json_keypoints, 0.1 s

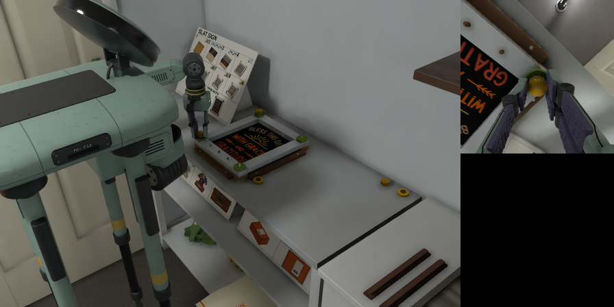R 476 204 66, 0 0 -100, -65 76 0, 25. Base. Camera -187 -972 848, 46 70 -55, 81 -58 -5
{"arm": {"points": [476.2, 204.3, 186.1, 490.9, 187.2, 66.1, 461.4, 221.4, 66.0]}, "base": [0.0, 0.0, 0.000]}

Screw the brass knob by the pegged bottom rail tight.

{"arm": {"points": [476.1, 205.3, 186.1, 479.7, 186.8, 66.1, 472.4, 223.7, 66.1]}}
